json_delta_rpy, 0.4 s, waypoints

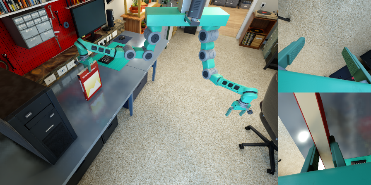R 158 -772 281, 0 0 -100, -46 -89 0, 25. L 505 410 89, 0 0 -100, 0 -100 0, 104. Base. Camera 1198 -409 1060, -70 5 -71, 5 100 2

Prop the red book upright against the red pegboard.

{"right": {"position": {"x": -0.8, "y": -2.6, "z": 5.2}, "rotation": {"roll": -0.2, "pitch": 0.1, "yaw": 0.0}, "grip": 0.00}, "left": {"position": {"x": -1.2, "y": -3.1, "z": -1.5}, "rotation": {"roll": -0.1, "pitch": 0.0, "yaw": 0.0}}, "base": {"forward": -30.5, "left": -41.2, "turn_left": 2.4}}
